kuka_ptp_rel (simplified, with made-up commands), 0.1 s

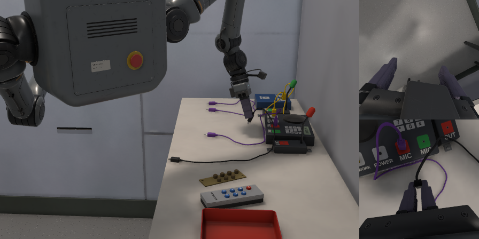R joints -1 122 -66 116 -40 8 58, 61 -622 863, -35 -5 -93, -61 77 19, 15. L joints 36 -16 -33 75 17 -114 20, 532 -55 900, 0 0 -100, 0 -100 0, 94. Torso joints 395. Base. Camera -1034 486 1416, 76 -55 -35, -59 -81 -1

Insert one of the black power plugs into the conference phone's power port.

R: PTP_REL {A1 -1.86, A2 -1.47, A3 2.88, A4 -2.02, A5 -3.90, A6 -1.52, A7 1.71}
R: GRIP(7.8)
